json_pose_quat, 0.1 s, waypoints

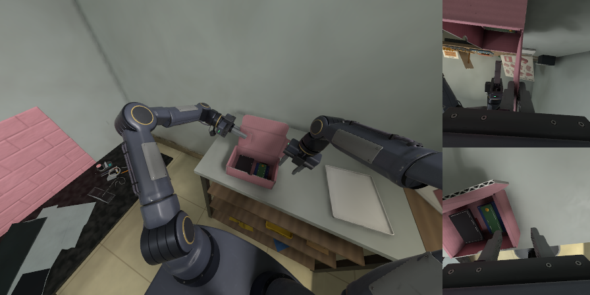R 467 -61 119, 0 18 -98, -18 -97 -18, 50. L 533 152 154, 1 -96 -27, 100 2 -4, 7. Base. Camera 44 35 619, 60 29 -75, 43 -90 0
{"right": {"position": [0.467, -0.061, 0.119], "rotation": [0.090, -0.992, 0.088, 0.010], "gripper": 0.050}, "left": {"position": [0.533, 0.152, 0.154], "rotation": [0.423, 0.549, 0.576, -0.434], "gripper": 0.007}, "base": [0.000, 0.000, 0.000]}

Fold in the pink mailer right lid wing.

{"right": {"position": [0.482, -0.099, 0.130], "rotation": [0.199, -0.951, 0.228, 0.062]}, "left": {"rotation": [0.422, 0.548, 0.577, -0.434], "gripper": 0.005}}
